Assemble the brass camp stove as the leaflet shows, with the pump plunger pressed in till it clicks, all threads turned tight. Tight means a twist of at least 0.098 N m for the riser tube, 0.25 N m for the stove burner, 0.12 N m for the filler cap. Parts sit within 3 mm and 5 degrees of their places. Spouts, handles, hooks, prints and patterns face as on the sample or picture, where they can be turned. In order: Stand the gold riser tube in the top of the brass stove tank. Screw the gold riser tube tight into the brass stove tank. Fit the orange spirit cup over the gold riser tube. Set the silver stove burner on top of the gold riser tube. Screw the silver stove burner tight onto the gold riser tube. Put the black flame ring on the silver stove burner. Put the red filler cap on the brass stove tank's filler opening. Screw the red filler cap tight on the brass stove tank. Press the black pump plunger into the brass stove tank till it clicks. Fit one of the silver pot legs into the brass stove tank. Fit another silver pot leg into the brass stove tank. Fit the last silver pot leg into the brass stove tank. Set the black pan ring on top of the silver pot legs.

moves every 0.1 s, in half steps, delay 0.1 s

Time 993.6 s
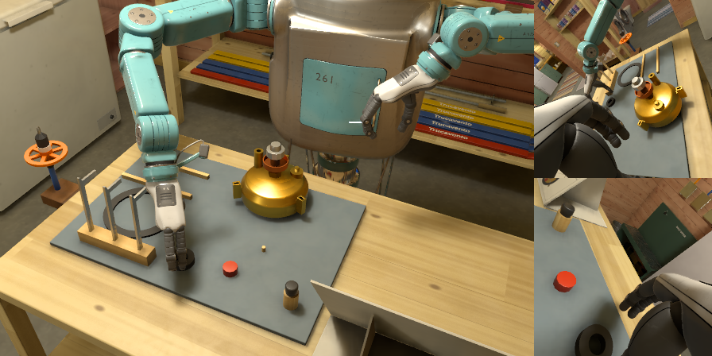C539 R459683418500600500515500401071t515503625i521589625m504589625e435613508 L561639458500600501598500520050t515486624i521421625m504421625e658591464

R504536507500502500500t500504500i500495500m500495500e505508492
R504530502500504500500i500495500m500495500
R500520500t500504500i500495500m500495500
Rt500504500i500495500m500495500
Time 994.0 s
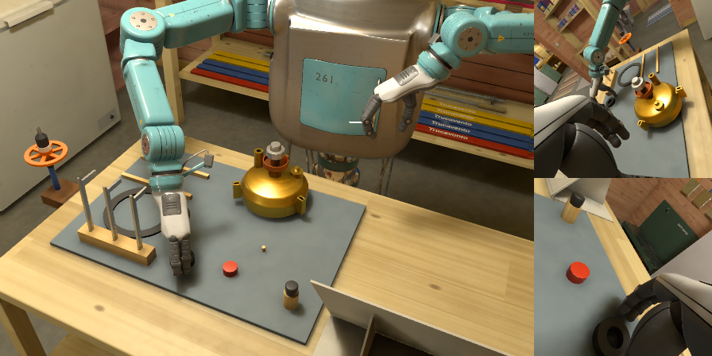C539 R460689419500600500514500401061t516507625i521583625m504584625e436614507 L561639458500600501598500520050t515486624i521421625m504421625e658591464

R498504501500498500500i500495500m500495500
R500500500500500500500t500504500i500495500m500495500
Rt500504500i500495500m500495500
Rt500504500i500495500m500495500
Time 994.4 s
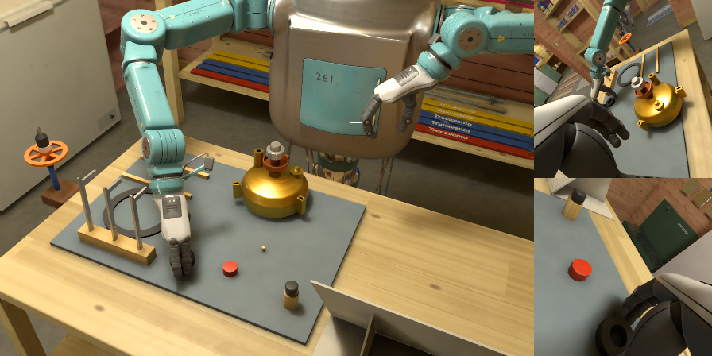C539 R460689419500600500514500401053t516511625i521578625m504579625e436614507 L561639458500600501598500520050t515486624i521421625m504421625e658591464

R500500500500498500500t500504500i500495500m500495500
Rt500504500i500495500m500495500
R500500500500498500500t500504500i500495500m500495500
Rt500501500i500499500m500499500
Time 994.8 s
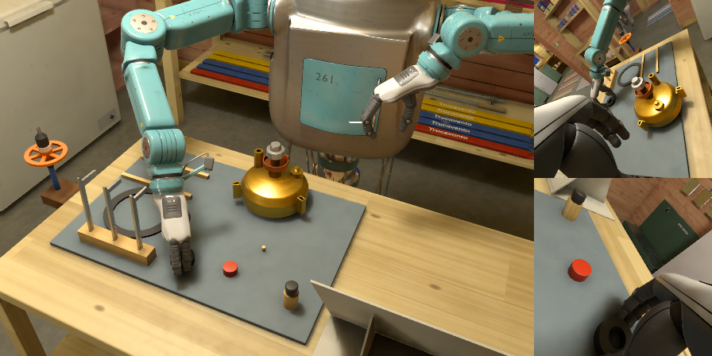C539 R460689419500600500515500401044t516514625i521573625m504574626e436615507 L561639458500600501598500520050t515486624i521421625m504421625e658591464

Rt500508499i500497499m500498499
Rt500515497i500493498m500497498
R500494500t501519497i499490498m500495498
R501484502t501517497m500494498
R509468511t501518497i499488497m500492498
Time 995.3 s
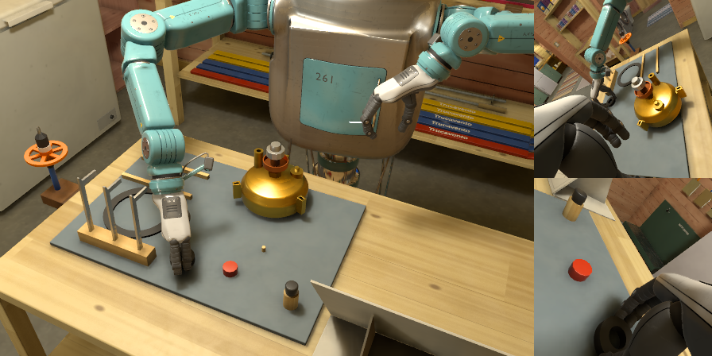C539 R460689419500600500515500401042t515516624i521572625m504574625e435614507 L561639458500600501598500520050t515486624i521421625m504421625e658591464

R523452524t501517497
R537438535500498500500
R548430545
R557428551500498500500e489452527
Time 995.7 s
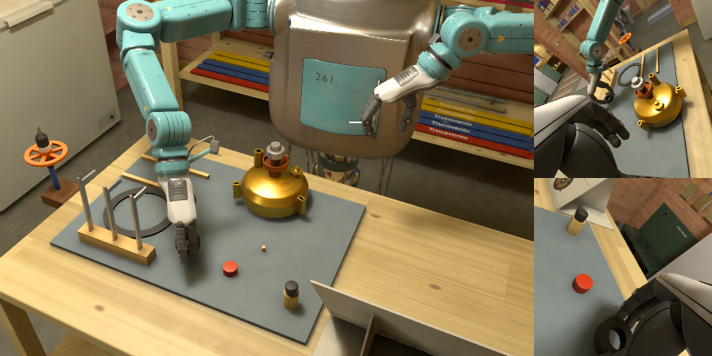C539 R467676426500600499516499401041t515516624i521571625m504573625e432607512 L561639458500600501598500520050t515486624i521421625m504421625e658591464

R562430555502496499500e492454524
R565434556
R569438558503498501500
R568442561501496502500
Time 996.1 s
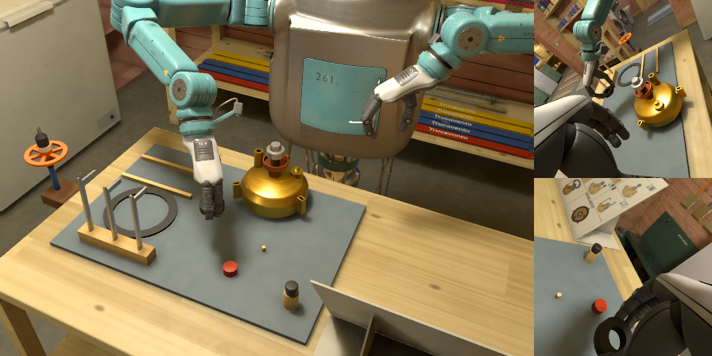C539 R480662437500600500517500402041t515516624i521571625m504573625e431599517 L561639458500600501598500520050t515486624i521421625m504421625e658591464

R569446562
R569448565502496499500
R568450568e509460506
R564456568502496499500
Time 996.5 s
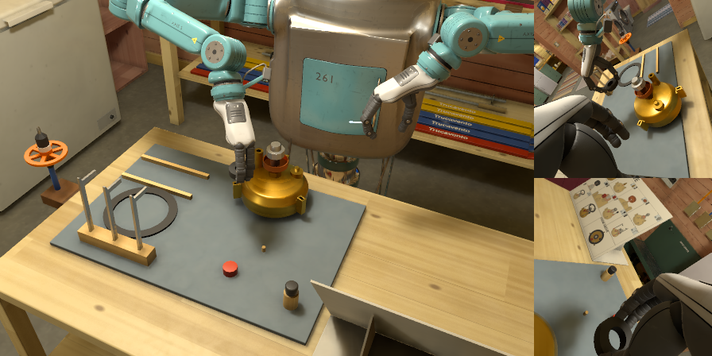C539 R493652449500600500520500402041t515516624i521571625m504573625e432592519 L561639458500600501598500520050t515486624i521421625m504421625e658591464

R559464569
R549478561502496499500
R538498547500496500500
R525514531500496500500
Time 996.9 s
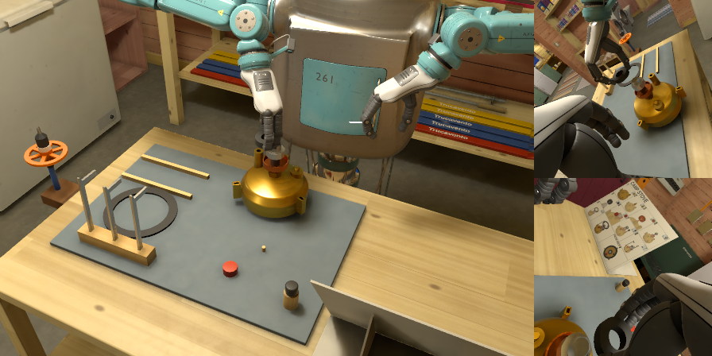C539 R504646463500600500522500402041t515516624i521571625m504573625e434587518 L561639458500600501598500520050t515486624i521421625m504421625e658591464

R514522517
R506518506502498499500
R501510502
hold
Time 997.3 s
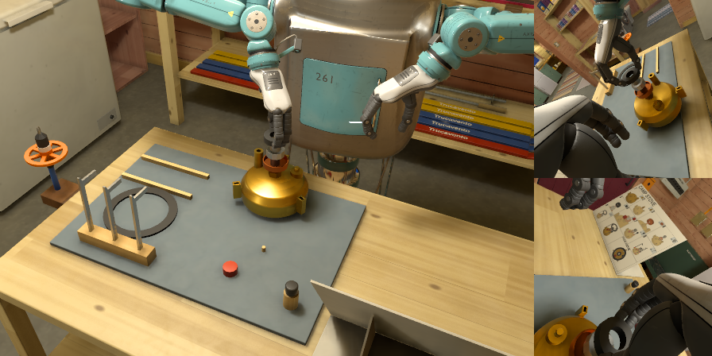C539 R507649466500600500524500403041t515516624i521571625m504573625e434589517 L561639458500600501598500520050t515486624i521421625m504421625e658591464

R500500500
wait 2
R499502498
R499506498e500498500
R499508498e500498500
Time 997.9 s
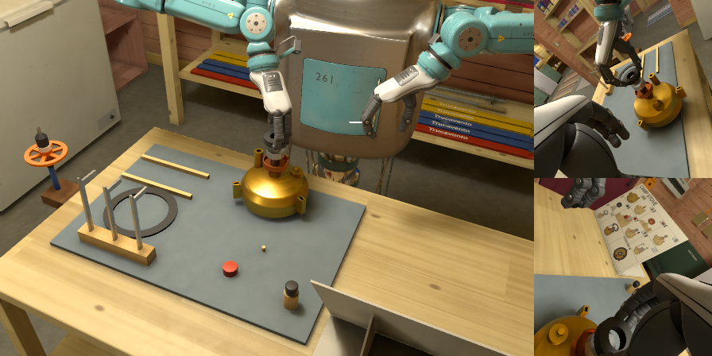C539 R507650466500600500524500403041t515516624i521571625m504573625e434589517 L561639458500600501598500520050t515486624i521421625m504421625e658591464

R502508499499500498500
R502508499
R500510500
R498514501
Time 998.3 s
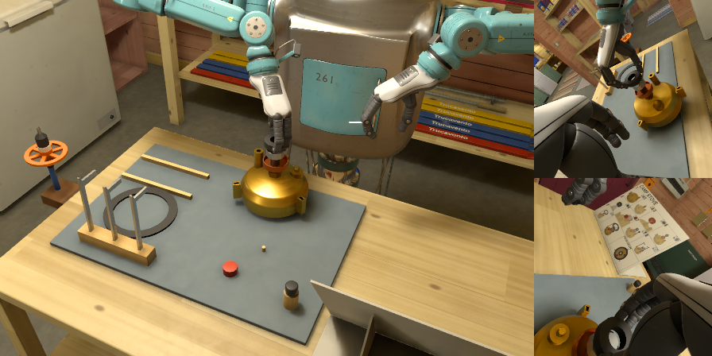C539 R507652466501600500524500403041t515516624i521571625m504573625e434590517 L561639458500600501598500520050t515486624i521421625m504421625e658591464

R500516500
R500512500
hold
hold
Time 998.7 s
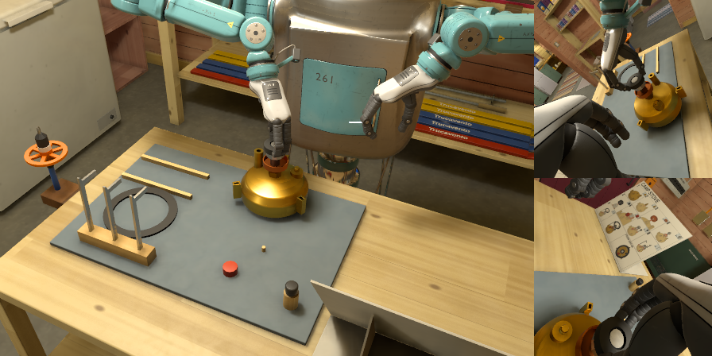C539 R507654466501600500524500403041t515516624i521571625m504573625e433591516 L561639458500600501598500520050t515486624i521421625m504421625e658591464

Rt500518497i500489498
hold
R500500500500502500500t500509499i500495499m500497499
R500500500500504500500t501500500i499500500m500499500
Rt500499500i500501500m500501500
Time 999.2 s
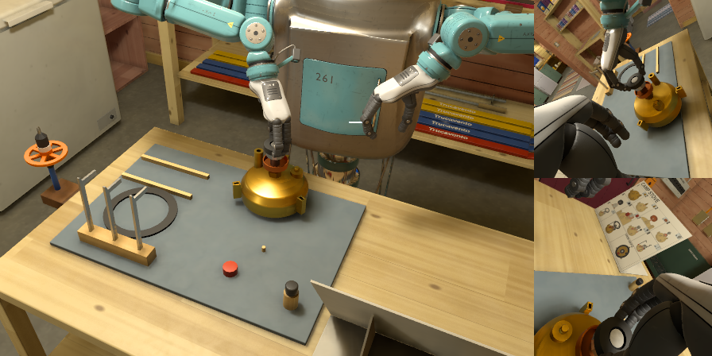C539 R507654466501600500522499403043t515515624i521572625m504573625e434591516 L561639458500600501598500520050t515486624i521421625m504421625e658591464

Rt500499500i500502500m500502500
R500496500500498500500t500499500i500502500m500503500
R500486500t500498500i500503500m500503500
R498474497500498500500t500492500i500510500m500509500
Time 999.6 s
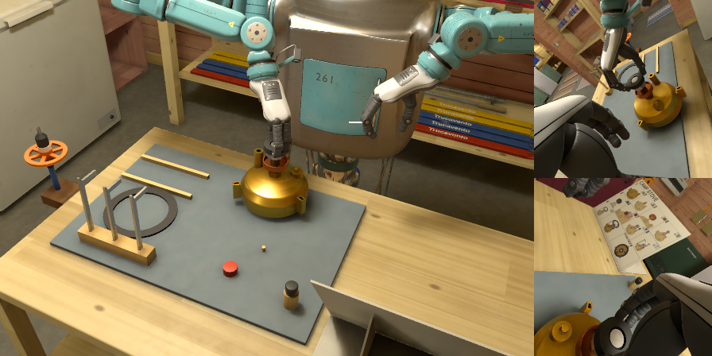C539 R507653466501600500523499403047t515513624i521574625m504576625e434591516 L561639458500600501598500520050t515486624i521421625m504421625e658591464

R494466494t500494500m500509500
R486466483t500497500i500508500
R474474467
R463490450t500501500e493500512
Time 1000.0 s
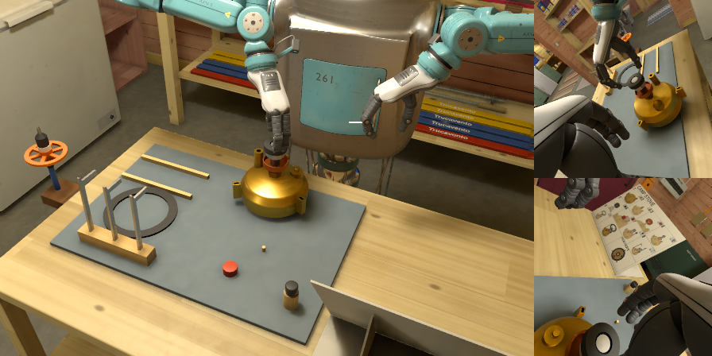C539 R504647462501600500524500403061t515508624i521584625m504585625e433589519 L561639458500600501598500520050t515486624i521421625m504421625e658591464

R456510436
R455530427
R457546423
R460554421
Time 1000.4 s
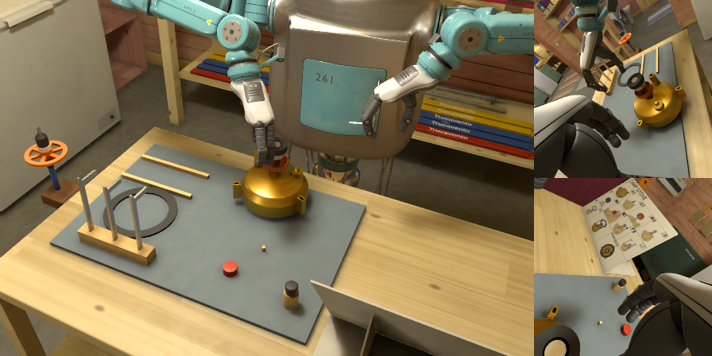C539 R496651449501600500524500403061t515509624i521585625m504585625e432593517 L561639458500600501598500520050t515486624i521421625m504421625e658591464

R466556422498500501500e514530462
R469560423e518526462
R473562422
R476564423
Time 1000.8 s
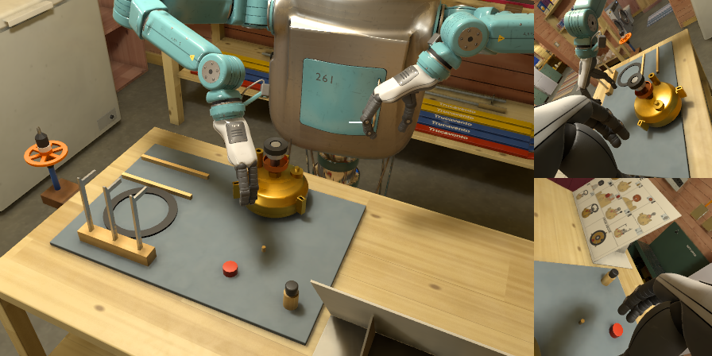C539 R488664431501600500524500403061t515509624i521585625m504585625e436599509 L561639458500600500598500520050t515486624i521421625m504421625e658591464

R479564423
R479558428498500501500
R484552439
R488540453
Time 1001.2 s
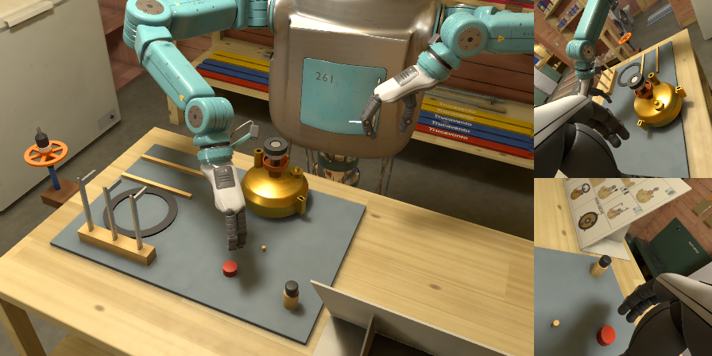C539 R484677416500600500524500403061t515509624i521585625m504585625e442608500 L561639458500600501598500520050t515486624i521421625m504421625e658591464

R494526468
R498512482
R500504493
hold
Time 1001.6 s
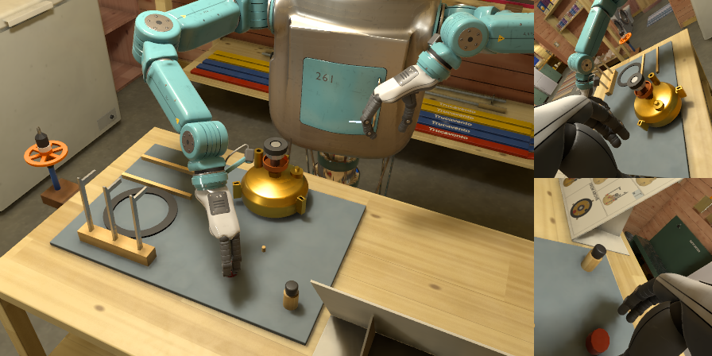C539 R483680411500600500524500403061t515509624i521585625m504585625e445611497 L561639458500600500598500520050t515486624i521421625m504421625e658591464

hold
R507512503t500503500i500497500m500497500e504498495
R509524503t500505500i500495500m500495500
R508532505t500505500i500495500
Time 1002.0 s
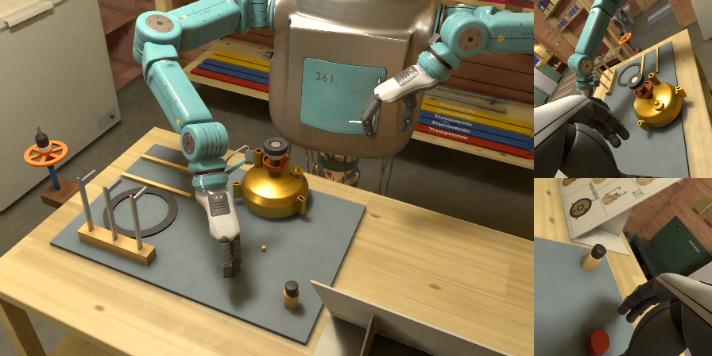C539 R483682412500600500524500403059t515510624i521583625m504584625e446612496 L561639458500600501598500520050t515486624i521421625m504421625e658591464

R504534502t500505500i500495500m500495500
R501528502500504500500t500504500i500495500m500495500 L500500500
R500520500t500504500i500495500m500495500
R502510499t500504500i500495500m500495500
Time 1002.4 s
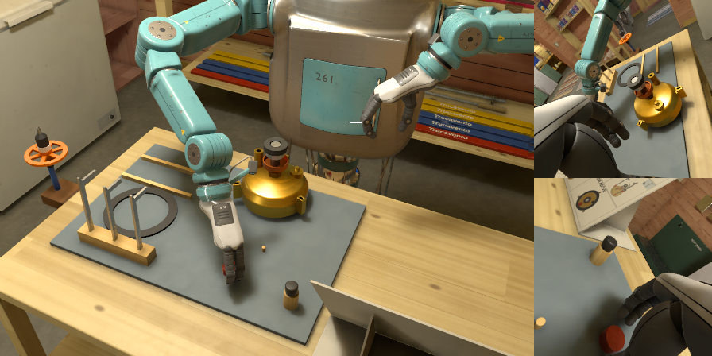C539 R484688412500600500522500402047t515515624i521577625m504577625e446615496 L561639458500600500598500520050t515486624i521421625m504421625e658591464

R500504500500498500500t500504500i500495500m500495500
R500500500500500500500t500504500i500495500m500495500
Rt500504500i500495500m500495500
Rt500504500i500495500m500495500
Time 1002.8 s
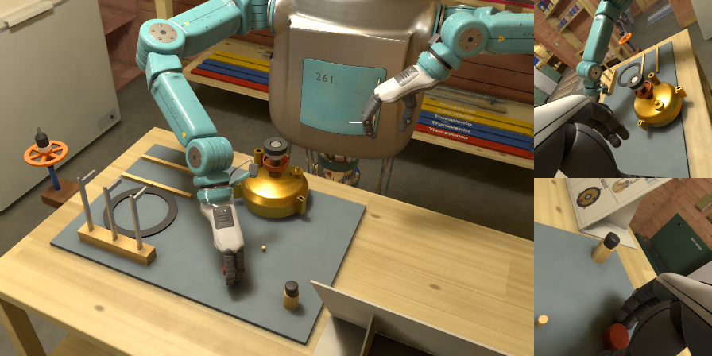C539 R484689412500600500522500402037t516520624i521571625m504571625e446615495 L561639458500600501598500520050t515486624i521421625m504421625e658591464

R500500500500498500500t500504500i500495500m500495500
Rt499505500i500495500m500495500
Rt499505500i500495500m500495500
Rt500505500i500495500m500495500
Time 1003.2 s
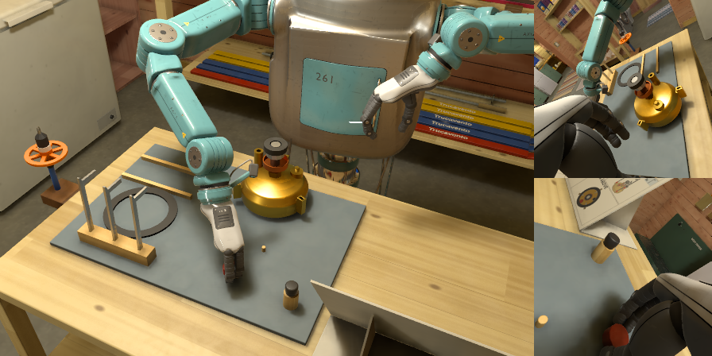C539 R484689412500600500523500403026t515524625i521565626m504565626e446615495 L561639458500600501598500520050t515486624i521421625m504421625e658591464

Rt500503499i500498499m500499499
Rt501510497i500495498m500498498
R501496502t502517495i500492497m500496498
R502486503t502518495i500490497m501495498
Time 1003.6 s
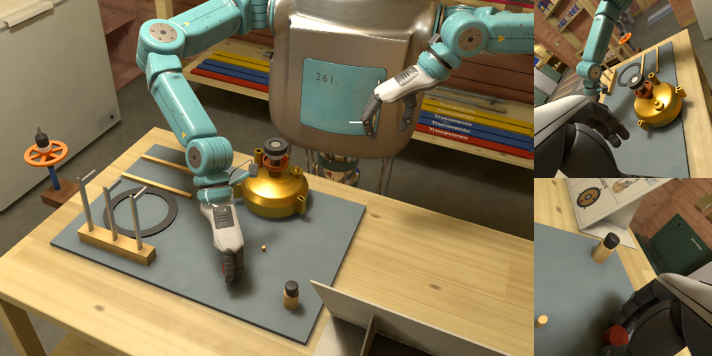C539 R484689412500600500523500403024t515525624i521564625m504565625e446615496 L561639458500600501598500520050t515486624i521421625m504421625e658591464

R510474512500498500500t501514497i500491498
R522468531500496500500t500510498i499493498
R539464549500496500500e485464514
R555458562500494500500i499494498
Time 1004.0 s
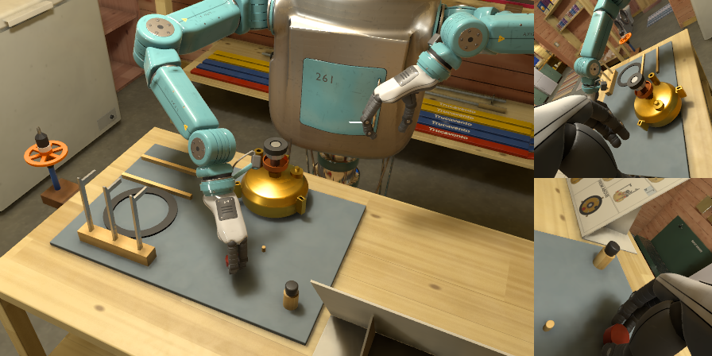C539 R489683418500600499525499403023t515526624i521563625m505565625e444610498 L561639458500600501598500520050t515486624i521421625m504421625e658591464

R565456567501494502500t501512497m500495499
R573458565502494499500t501514497i500493498
R575462563502494499500t501516496i500491497m500494498
R576462565502492499500t501517495
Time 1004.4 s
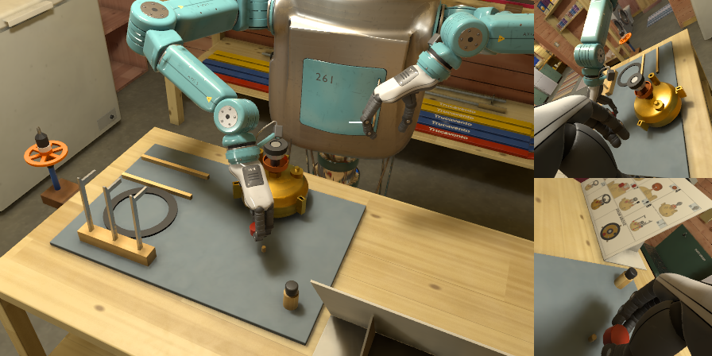C539 R504674432500600500529500404022t515526624i521563625m504565625e442604500 L561639458500600501598500520050t515486624i521421625m504421625e658591464

R573462567501492502500e513470494
R568462571500494500500e513470494
R562462577502494499500e512470497
R552464583502494499500e510470501
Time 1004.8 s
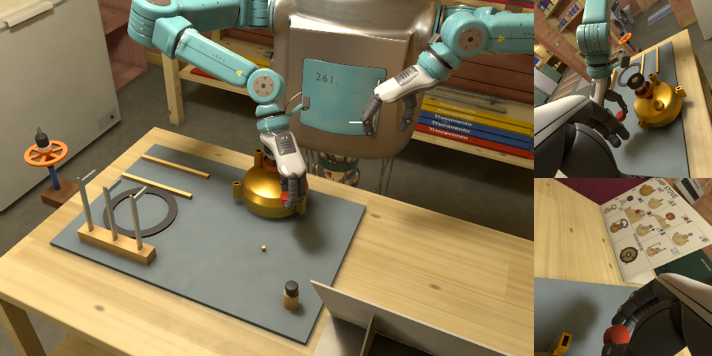C539 R518666447500600500534500406022t515527624i522562625m504564625e445599499 L561639458500600501598500520050t515486624i521421625m504421625e658592464

R537468583500492500500
R519484581501492502500
R500500567503494501500
R486516552502496499500
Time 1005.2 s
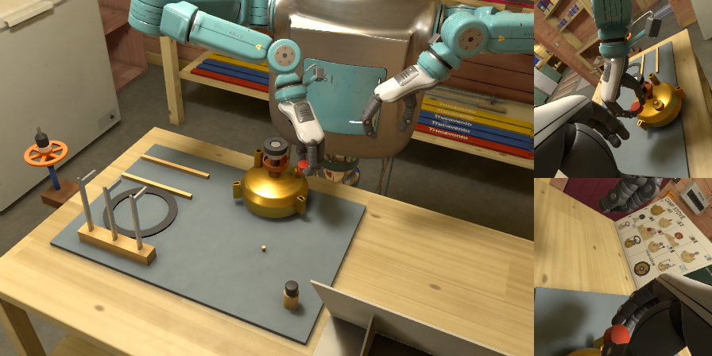C539 R523661462499600499538500407022t515527624i522562625m504564625e444595501 L561639458500600501598500520050t515486624i521421625m504421625e658591464

R481524536502496499500t501513497i499493498
R485524521t501510497i499494498m500495498
R494518509
R498510501
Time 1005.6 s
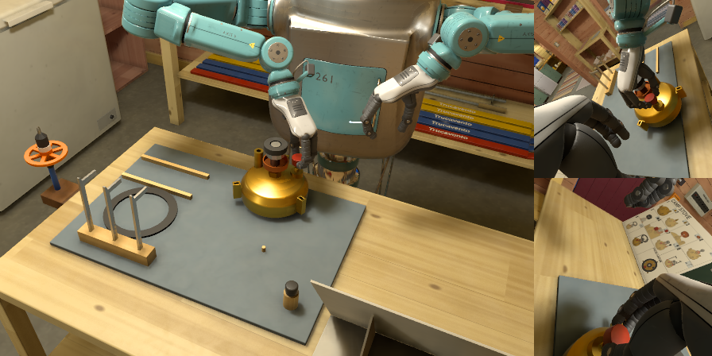C539 R520666468500600500540500408022t516526624i521562625m504564625e440599504 L561639458500600501598500520050t515486624i521421625m504421625e658591464

Rt501512498i499495499m500496499
hold
hold
R500500500499500503500
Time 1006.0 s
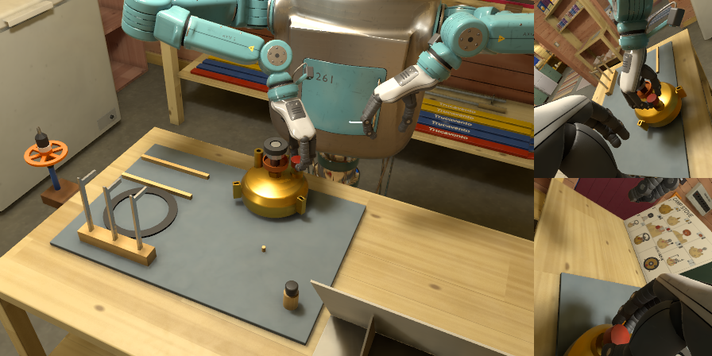C539 R520667469500600500540500408023t516527624i521563625m504565625e440599504 L561639458500600501598500520050t515486624i521421625m504421625e658591464

R500500500499500506500
R502502499501500509500
R503502501502500511500
R503502501502500511500
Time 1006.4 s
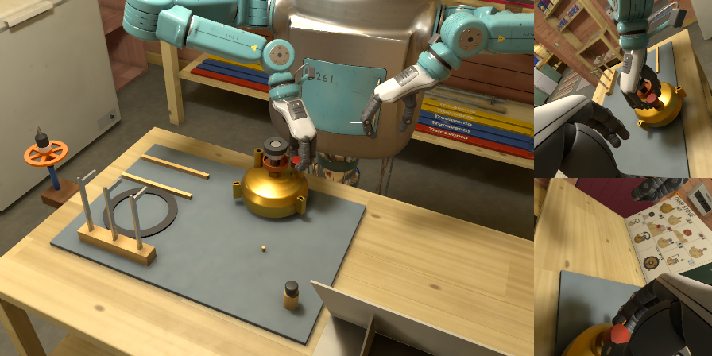C539 R520667469494600501540503408022t516527624i521564625m504565625e443598501 L561639458500600501598500520050t515486624i521421625m504421625e658591464

R503500501500500507500
R500500500
hold
hold
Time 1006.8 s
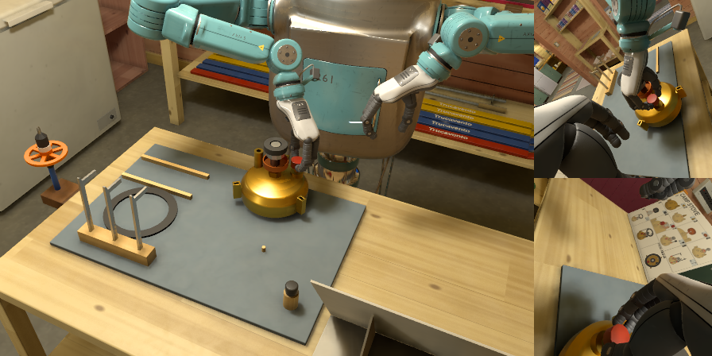C539 R520667469491600501540504408022t516527624i521564625m504565625e444597500 L561639458500600501598500520050t515486624i521421625m504421625e658591464

R500502500503500501500
R501502502506500501500e503492498
R501504502504500499500t500510497i500493498e500494500
R500508500
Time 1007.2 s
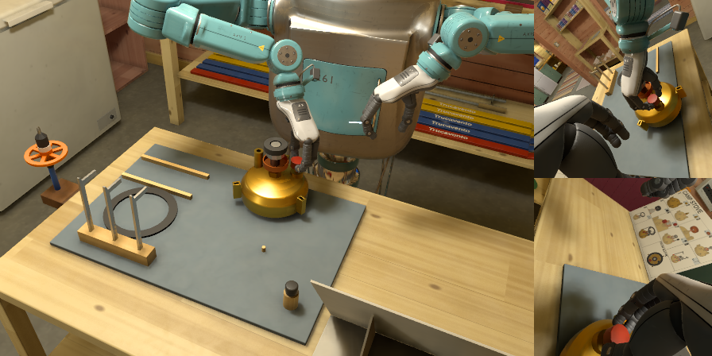C539 R520668469491600503540507408023t516527624i521563625m504565625e445596500 L561639458500600501598500520050t515486624i521421625m504421625e658592464

R498510501
R500512500
R500508500
hold
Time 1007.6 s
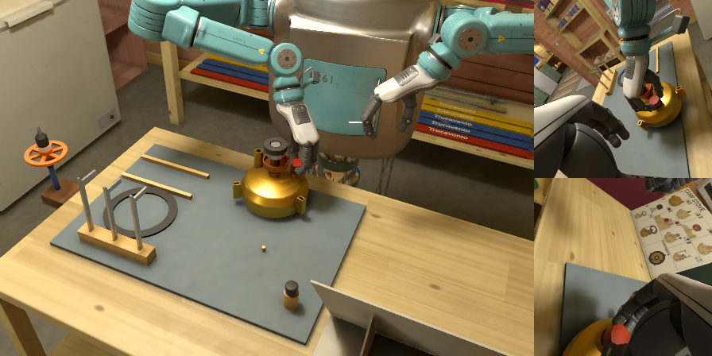C539 R520670469491600504540507408023t516526624i521563625m504565625e445598499 L561639458500600501598500520050t515486624i521421625m504421625e658591464

hold
hold
R500500500500510500500t500511497m501495498
R499500498500522500500t500513497i500492498m501494498
R499498498500528500500t500510498i500494498m500495498
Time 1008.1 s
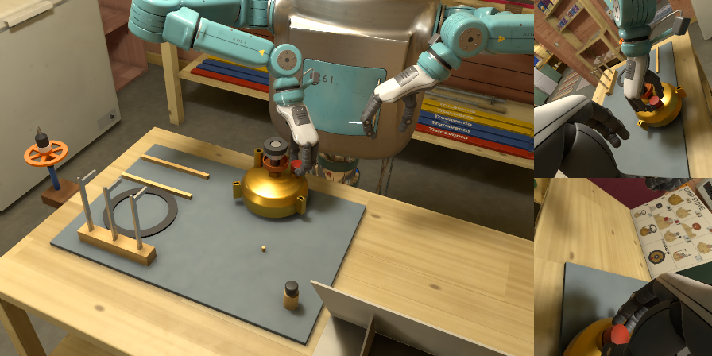C539 R520670469492600504535507407022t516527624i521563625m504565625e446598498 L561639458500600501598500520050t515486624i521421625m504421625e658591464

R499498498500528500500m500495498
R500500500500518500500t500512497i499494498
Rt500514497i499493498m500494498
Rt500512497i499494498
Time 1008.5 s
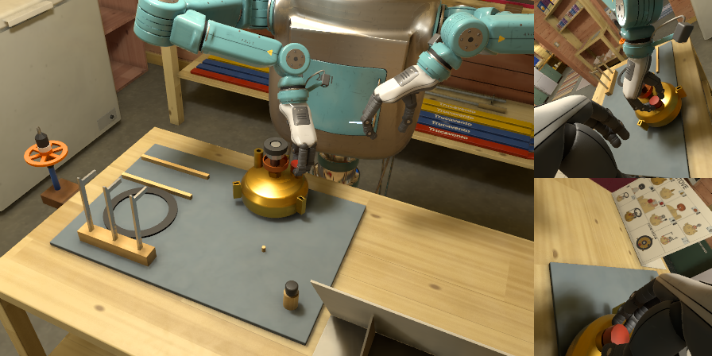C539 R520670469492600505520507402022t515526624i521563625m504565625e448599496 L561639458500600501598500520050t515486624i521421625m504421625e658591464

Rt500511498m500495498
Rt501512497i500493498m501494498
Rt500506499i500496499m500497499 Lt500495500i500505500m500505500
R500498500500504500500t500501500i500500501m499500500 Lt500494500i500504500m500502500
Rt500499500i500501500m500501500 Lt500498500i500502500
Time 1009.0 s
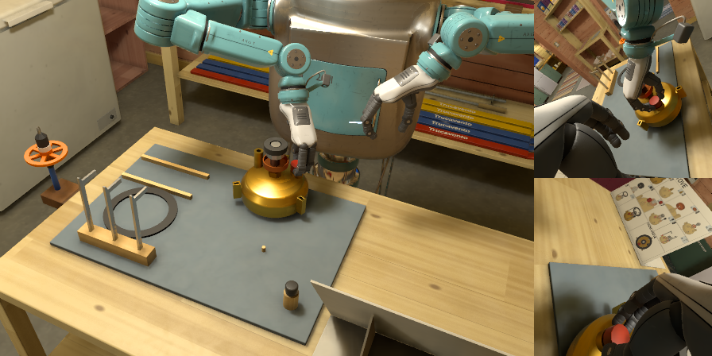C539 R520670469492600505520507402023t515526624i521563625m504565626e448598496 L561639458500600501598500520046t515484625i521423625m504423625e658591464

R500500500t500499500i500502500m500502500 Lt500497500i500502500m500501500
R500494500500498500500t500498500m500502500 Lt501489498i500508499m500505499
R500484500500496500500t500498500i500503500m500503500 Lt500498500i500501500m500501500
R501468497t500492500i500510500m500509500e495472510 L498502501500502500500t500501500m500501500
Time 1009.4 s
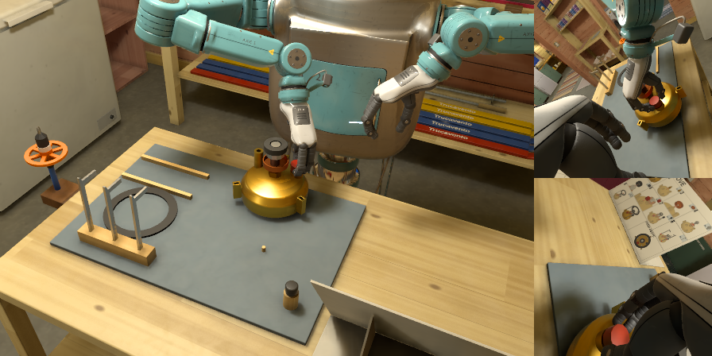C539 R520669469492600505519507402028t515524625i521566625m503567626e448597496 L561639458500600501598500520035t516477624i521429625m504426625e658591464

R502454489t500488500i500515500m501513500e499464513 L492504503500508500500
R502436475501498497500t500484500i500518500m501517500e493464519 L483508504500520500500
R503422460500496493500i500513500e488466525 L470514505500532500500
R499418451501494490500e483470528 L459520507500544500500
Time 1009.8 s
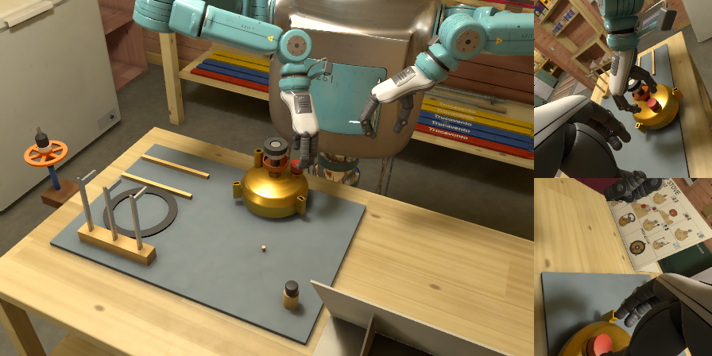C539 R521656464495600505521506403060t515509625i521584626m504584626e447590500 L558641459500600501600500506039t515480624i521426625m504426625e654592461

R489420447501492487500e481480529 L450524511500556500500
R477436453502492484500e467498534 L444526513498562501500
R462458460501490480500e459514539 L441530512498564501500
R444484469502486475500i500501500e440542551 L441530512500564500500
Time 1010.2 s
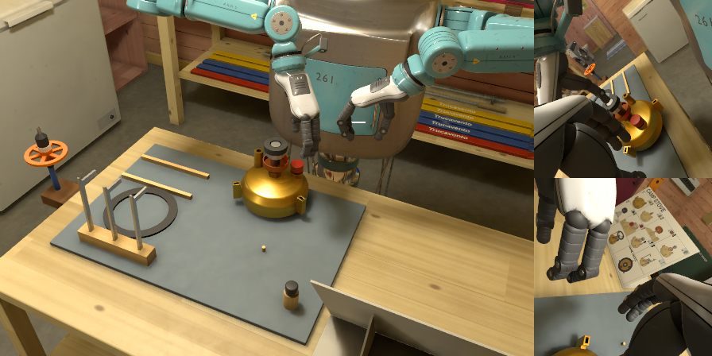C539 R517642454505600506528505404065t515506625i521587625m504587626e441589507 L547646461500600500593500464040t515480624i521426625m504426625e639596451

R426506479505480468500e432566561 L442528514500564500500
R417528490509476458500 L442526514500564500500
R421546499512472452500 L442528514500564500500
R433564508515472450500 L441528512500564500500
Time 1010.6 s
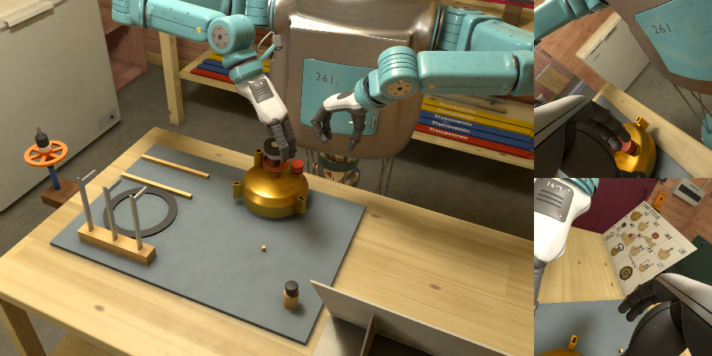C539 R503645452528595514542501409066t515506625i521587625m504587626e428605520 L536651464501600500571500430040t515480624i521426625m504426625e619603444

R455576515518470450500 L443528511498564501500
R480586525520472454500 L447526511498560501500e400522503
R504592531519474456500 L454522511500550500500e411514510
R514586529517478467500 L467516507500538500500
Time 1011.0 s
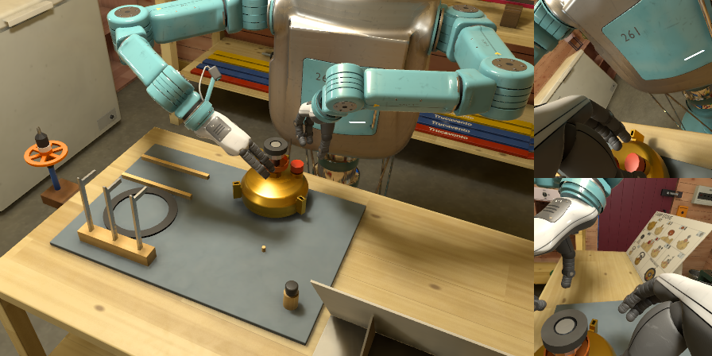C539 R497663457556575536560494420066t515506625i521587625m504587626e427624523 L523657466501600500530500405040t515480624i521426625m504426625e597609444

R513572520511486481500 L477512505498526501500
R509552511506492491500 L489506502498514501500
R506532506 L497502502
R503516501
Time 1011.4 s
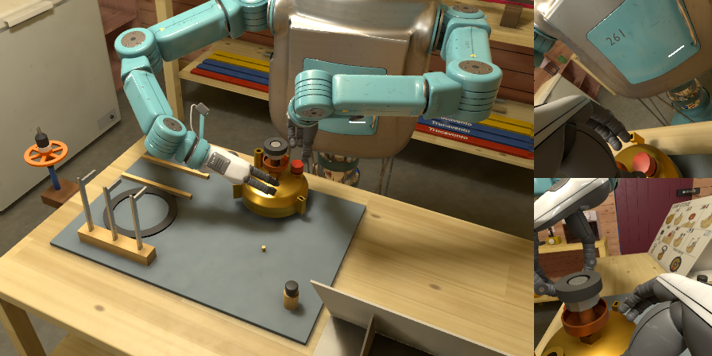C539 R499674460560567544564492424066t515506625i521587625m505586625e429632521 L520659467500600500518500402040t515480624i521426625m504426625e591610446

Rm499501500 L500500500500500500500
R502510503
Rm498502500
hold
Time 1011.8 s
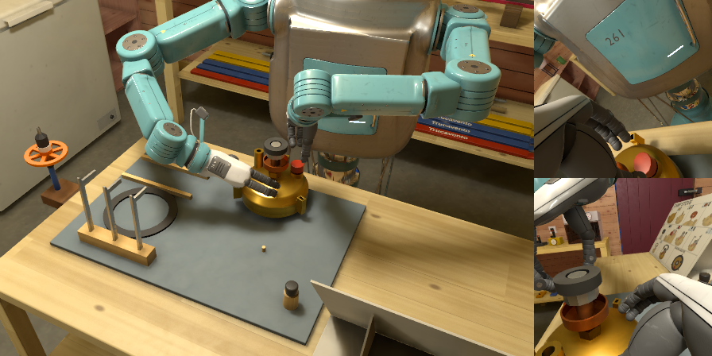C539 R499674460560567544565492424066t516506625i521587625m505587625e429632521 L520659467500600500518500402040t515480624i521426625m504426625e591610446

Rt498500499m497502500
L501506497
L501512497
Rt498501500m497502501 L499522498
L500528500
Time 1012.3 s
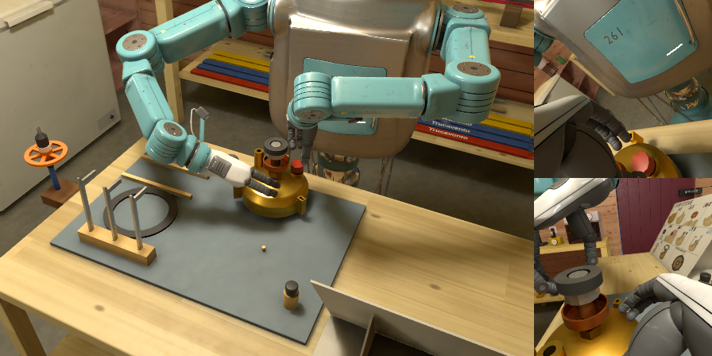C539 R499674460560567544565491424066t516506624i521587625m505587625e429632521 L520662467500600500518500402040t515480624i521426625m504426625e591612446

Rt497501501 L500524500
Rm497502501 L502516499
L499508498
L499504498
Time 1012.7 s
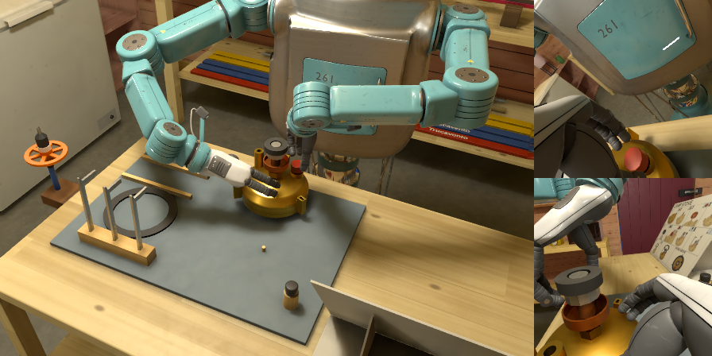C539 R499674460560566544565491424066t516506625i521587625m504587625e429632521 L520665467500600500518500402040t515480624i521426625m504426625e591614446

Rm497503501
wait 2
R500514500 L498512497
R500516500t497500499 L498522497
R501518502 L508520497e508504497
